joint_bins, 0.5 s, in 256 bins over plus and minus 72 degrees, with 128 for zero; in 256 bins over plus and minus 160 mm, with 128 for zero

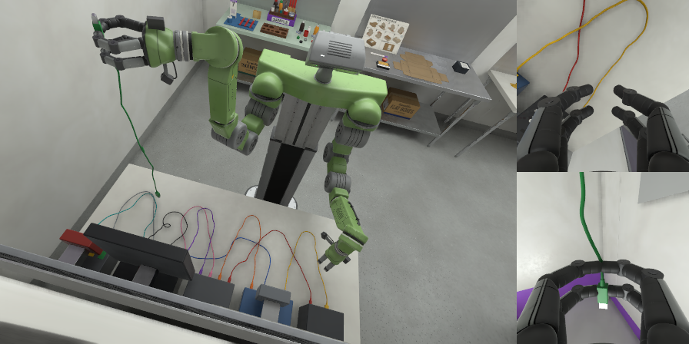R joints 16 71 59 48 97 106 58, 489 -512 847, 42 -91 2, 91 42 0, 0, tips 19 -7 129, 18 4 130, -18 12 128, -18 -13 129. L joints 5 -8 83 40 116 150 73, 529 244 134, 3 4 -100, -77 64 0, 28, tips 19 22 146, 18 -22 146, -18 -22 146, -18 22 146. Torso joints 724. Base. Camera 893 -119 1124, -59 -2 -81, -23 96 14

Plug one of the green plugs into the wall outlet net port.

128 128 128 128 128 128 128 0 128 128 128 128 128 128 128 128 128 128 128 128 128 128 128 128 128 128 128 58 128 128 128 128 128 128 128 128 128 128 128 128 128 128 128 128
